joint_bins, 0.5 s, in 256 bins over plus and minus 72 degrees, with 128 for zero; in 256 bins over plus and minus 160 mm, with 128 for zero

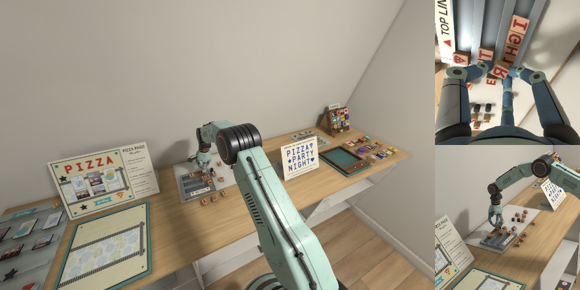R joints -1 52 66 5 53 12, 649 25 80, 6 7 -100, 97 -25 4, 19, tips 0 -35 146, 8 5 146, -8 5 146. Torso joints 311. Base. Camera 49 178 736, 73 -30 -62, -38 -93 0

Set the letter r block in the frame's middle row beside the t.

123 122 141 129 122 113 8 128 128 128 128 128 128 128 128 128 128 128 128 128
